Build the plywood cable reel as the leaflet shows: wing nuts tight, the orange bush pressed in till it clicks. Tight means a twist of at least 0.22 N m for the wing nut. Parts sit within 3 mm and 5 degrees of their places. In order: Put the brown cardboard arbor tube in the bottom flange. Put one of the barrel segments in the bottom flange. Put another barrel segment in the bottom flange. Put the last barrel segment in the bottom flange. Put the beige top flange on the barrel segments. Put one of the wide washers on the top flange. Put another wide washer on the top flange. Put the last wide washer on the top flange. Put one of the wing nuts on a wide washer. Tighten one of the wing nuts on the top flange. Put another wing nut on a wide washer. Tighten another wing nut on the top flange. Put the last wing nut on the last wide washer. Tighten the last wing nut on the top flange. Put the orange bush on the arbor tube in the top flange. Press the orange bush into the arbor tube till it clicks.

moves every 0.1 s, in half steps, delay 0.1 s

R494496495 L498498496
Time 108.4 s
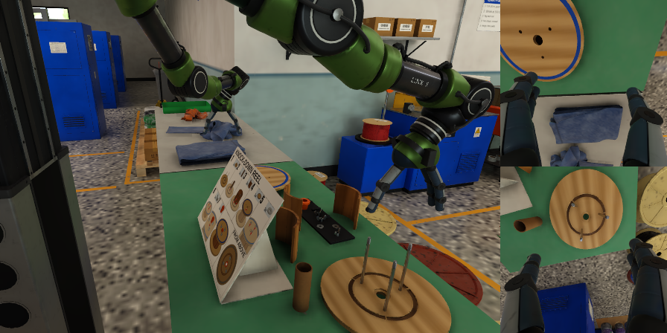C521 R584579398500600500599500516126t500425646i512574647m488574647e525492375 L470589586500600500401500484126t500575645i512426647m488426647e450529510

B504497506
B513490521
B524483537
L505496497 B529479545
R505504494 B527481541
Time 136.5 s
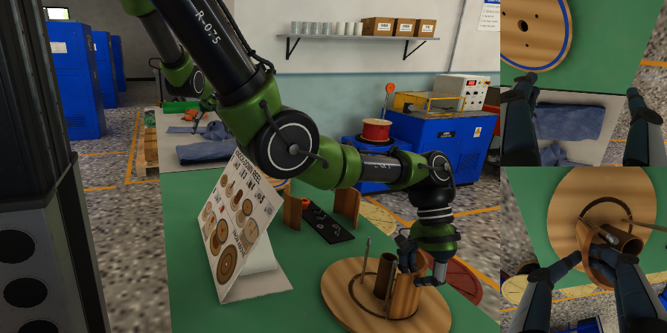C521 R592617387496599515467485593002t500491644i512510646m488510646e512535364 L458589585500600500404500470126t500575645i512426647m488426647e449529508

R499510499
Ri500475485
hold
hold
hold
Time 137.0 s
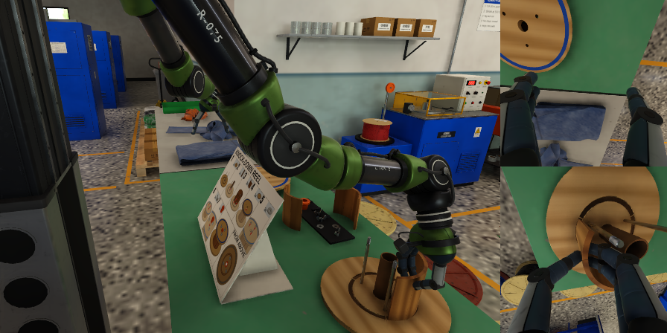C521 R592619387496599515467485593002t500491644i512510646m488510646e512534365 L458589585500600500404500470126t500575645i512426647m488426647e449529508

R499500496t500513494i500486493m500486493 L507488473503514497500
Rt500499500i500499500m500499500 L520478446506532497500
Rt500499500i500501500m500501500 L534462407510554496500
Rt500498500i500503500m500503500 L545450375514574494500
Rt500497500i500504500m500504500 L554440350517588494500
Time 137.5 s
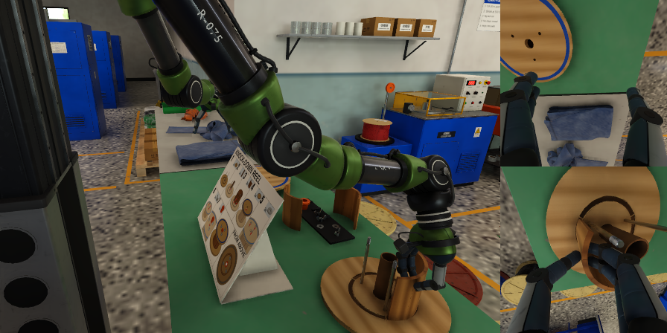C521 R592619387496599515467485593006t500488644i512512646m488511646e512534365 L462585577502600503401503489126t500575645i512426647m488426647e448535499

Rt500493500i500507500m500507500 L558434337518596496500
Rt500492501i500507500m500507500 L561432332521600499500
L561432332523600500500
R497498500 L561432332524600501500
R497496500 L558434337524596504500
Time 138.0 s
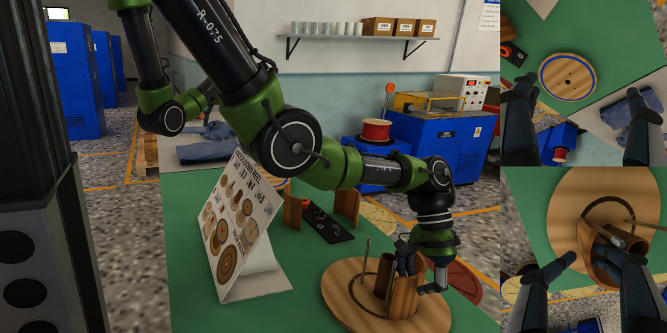C521 R592620387496599515467485593022t500480645i512519646m488519646e512534365 L474572545510599514415501553126t500575645i512426647m488426647e440549465

R497478500t500499500 L549444360521584504500
R500454497500498500500 L538456391518566504500
R517424489499476499500 L524472431511542503500
R540398477496448496500 L513486465506522500500
R559386466494420494500 L504494487
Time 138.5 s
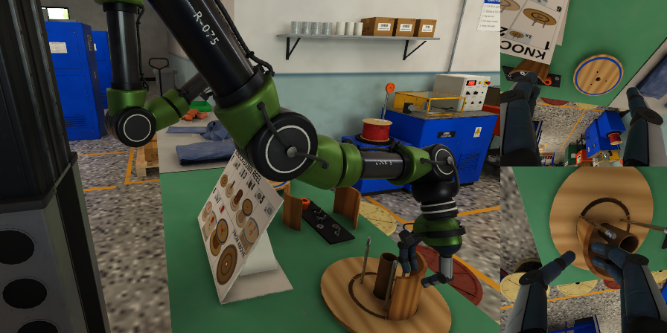C521 R594612386495599515461485591024t500479645i512520646m488520646e511535364 L483563522514597521450489586126t500575645i512426647m488426647e425550446

R573380458494402494500
R578384453493394496500
R576392452494396497500
R565412458494412497500
R549432467497432497500
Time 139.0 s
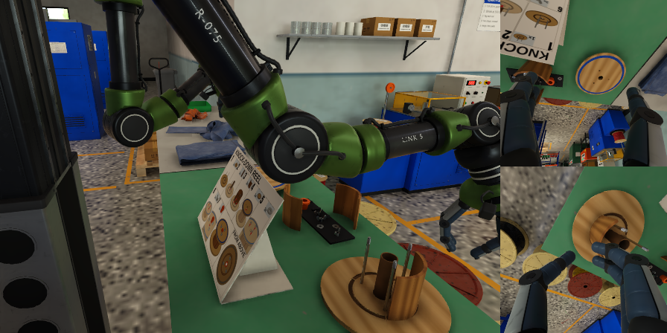C521 R610588377490599505410489543024t500479645i512520646m488520646e516533359 L484563521516597521452489587126t500575645i512426647m488426647e424550445

R530458479499456499500
hold
hold
hold
hold
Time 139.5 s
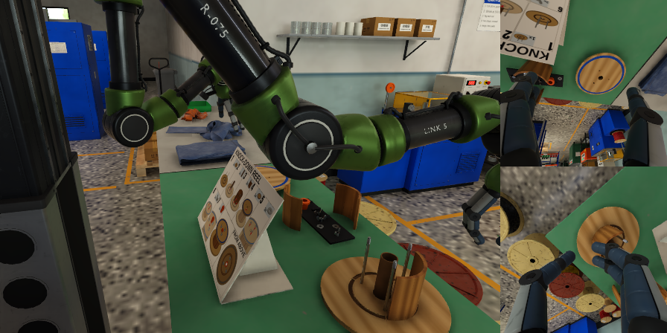C521 R614583375490599503404490525024t500479645i512520646m488520646e518532358 L484563521516597521452489587126t500575645i512426647m488426647e424550445

hold
hold
hold
R497500503 L496498499
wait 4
B500502500
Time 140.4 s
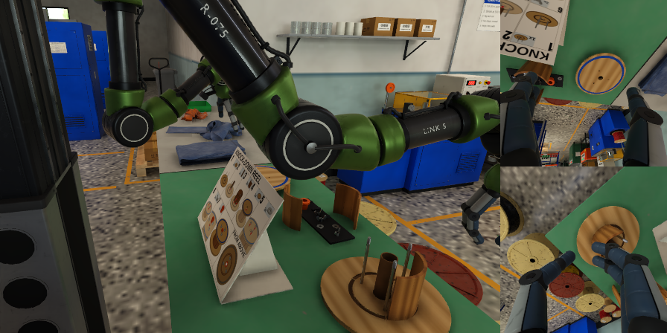C521 R614583375490599503404490525024t500479645i512520646m488520646e518532358 L483562521516597521452489587126t500575645i512426647m488426647e424550445

B501507501
B503515502
B504525502
R497496508 L497504508 B505534503
B506541504
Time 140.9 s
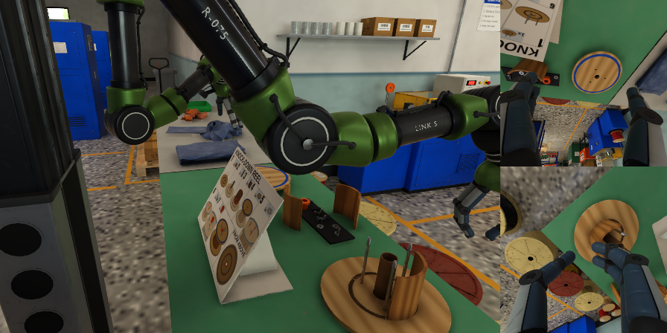C521 R613583383490599503404489524024t500479645i512520646m488520646e517532365 L482562528515597521451489587126t500575645i512426647m488426647e423550451

B508547504
B509553505
B509558505
B509561506
B510564506
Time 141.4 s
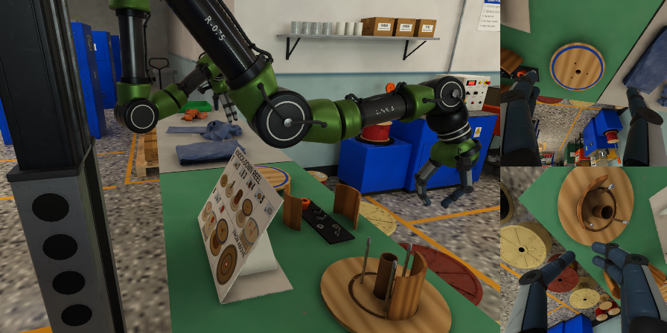C521 R609583416490599503403489522024t500479645i512520646m488520646e514532393 L475562558515597521450489586126t500575645i512426647m488426647e418550478

B510565506
B510565506
B510564506
B510562506
B509558505
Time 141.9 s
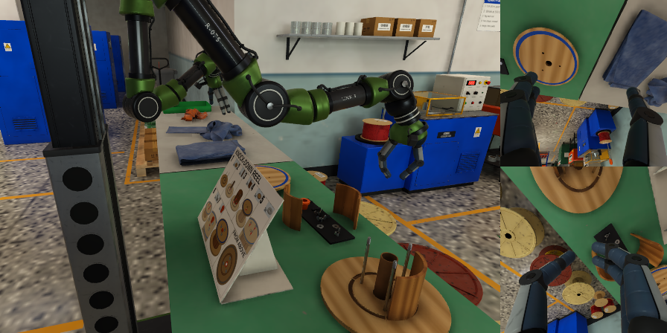C521 R602583456490599502403490520024t500479645i512520646m488520646e508532430 L465563595515597521448489585126t500575645i512426647m488426647e410550513

B508553505
B508548505
B507541504
B505533503
B504525502
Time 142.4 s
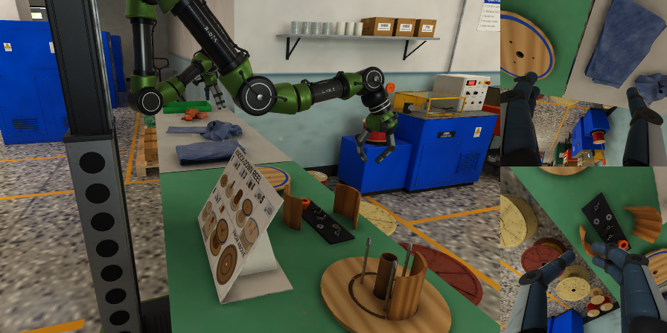C521 R597582487490599502402490518024t500479645i512520646m488520646e503532463 L457563624514597521446489584126t500575645i512426647m488426647e403550544

B503517502
B501509501
hold
hold
hold
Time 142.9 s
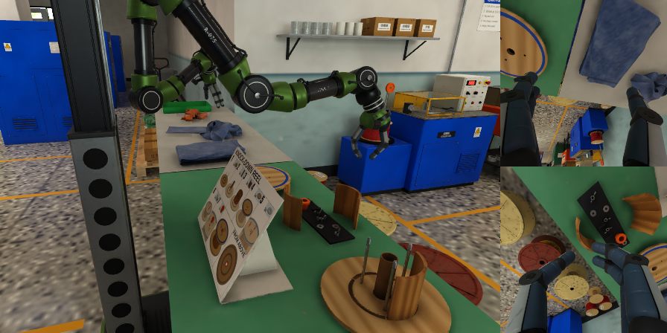C521 R596583492490599502402490518024t500479645i512520646m488520646e502532468 L456563629514597522446489583126t500575645i512426647m488426647e402550548

hold
hold
hold
hold
hold
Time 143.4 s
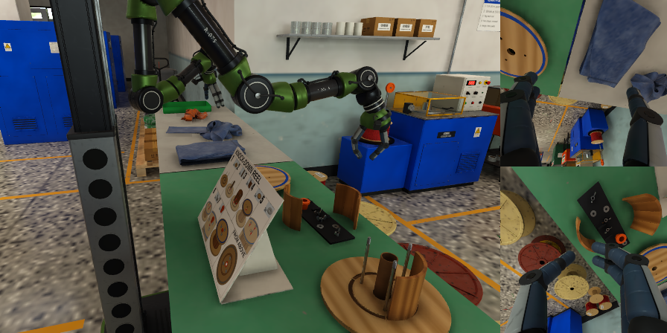C521 R596583492490599502402490518024t500479645i512520646m488520646e502532468 L456563629514597522446489583126t500575645i512426647m488426647e402550548

hold
R497500497 L497500497
R499510498e503510500 L499510498e503512503
R497528500e503526500 L497528500e503530503
R498546501e503542500 L498548501e501546502
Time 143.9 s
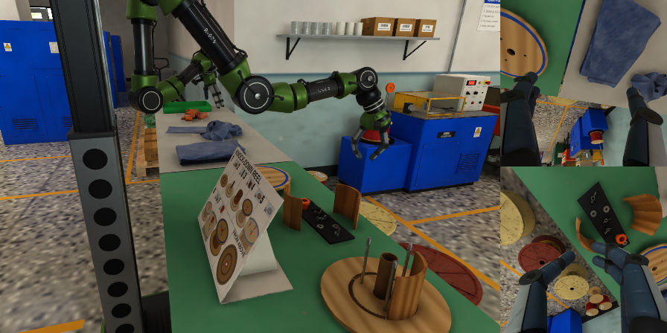C521 R596584492490599502402490518024t500479645i512520646m488520646e502532468 L456563628514597522446489583126t500575645i512426647m488426647e402550548

R497560500e503552500 L497562500e499552498
R499564498e501554502 L499566498e497554497
R499560498e503554500 L499560498e499554498
R499554498e503554500 L499554498e501556502
R497550500e503554500 L497550500e504556505
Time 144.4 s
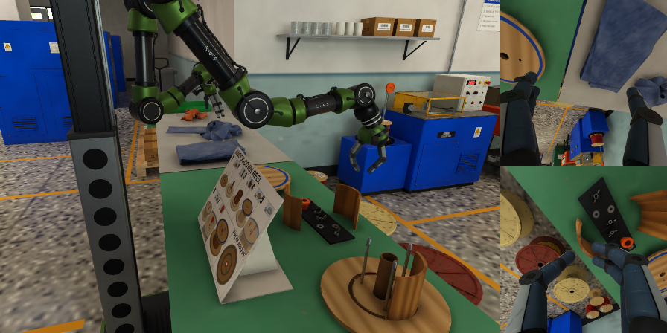C521 R596597492490599502402490518024t500479645i512520646m488520646e502544468 L456577628514597522446489583126t500575645i512426647m488426647e401562548

R497538500e503552500 L497540500e507556508
R497522500
hold
hold
hold
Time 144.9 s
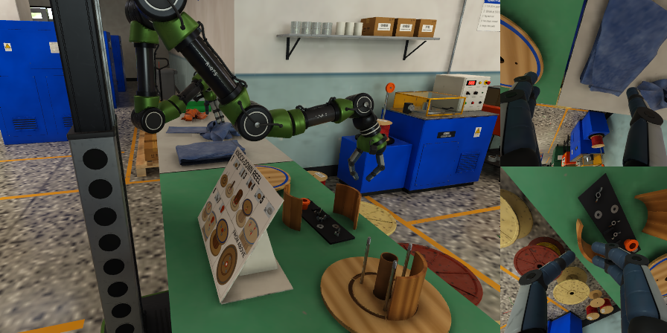C521 R596602492490599502402490518024t500479645i512520646m488520646e502551468 L456582629514597522446489583126t500575645i512426647m488426647e402569548

R499504498t500499500i500501500m500501500
R497526497
R497546500 L499500498
R496548498
R497534500
hold
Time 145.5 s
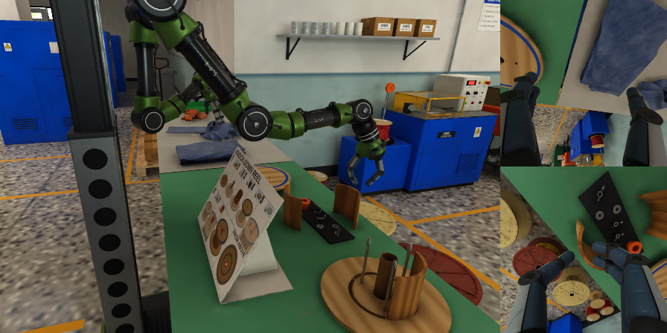C521 R596607492490599502402489518026t500478645i512521646m488521646e502551468 L456582629514597522446489583126t500575645i512426647m488426647e402569548

hold
hold
hold
R500522503500498500500
R504544507498494501500
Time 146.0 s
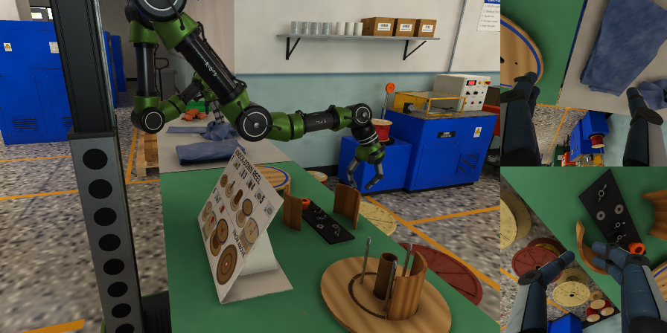C521 R596609492490599502402490518026t500478645i512521646m488521646e501551468 L456582628514597522446489583126t500575645i512426647m488426647e402569548

R504560507
R504562505
R501548502
R499530498
R497514500500500497500
